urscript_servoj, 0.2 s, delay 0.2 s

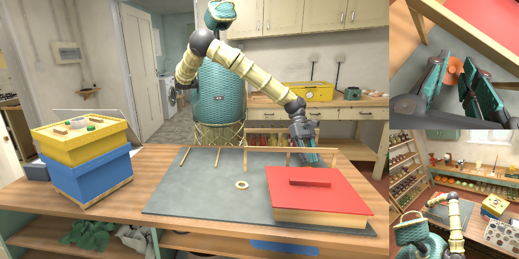R joints 116 -14 55 92 -106 -52 -75, 715 344 65, 58 11 -81, 19 -98 0, 26. Torso joints 609. Base. Camera 1518 -20 497, -94 -10 -34, -8 99 -7
servoj([2.0191, -0.2425, 0.9562, 1.6042, -1.8478, -0.9160, -1.3009])
rq_move(197)
set_torso([0.609])
set_base([0.000, 0.000, 0.0000])

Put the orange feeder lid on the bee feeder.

servoj([1.9837, -0.2497, 0.9406, 1.5595, -1.8604, -0.9029, -1.3202])
set_base([0.000, 0.000, 0.0001])
